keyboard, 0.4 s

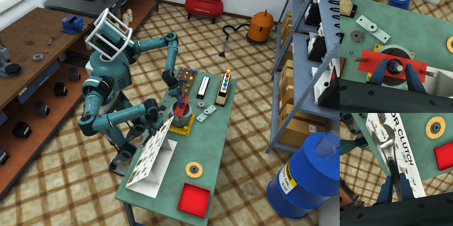R -52 1050 761, 0 100 0, 88 0 -48, 17. L 129 1153 1115, 47 87 -14, -31 1 -95, 41. Base. Camera 2150, 3 76 65, 100 -4 0

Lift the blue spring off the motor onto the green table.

R> x17 L> d2 f30
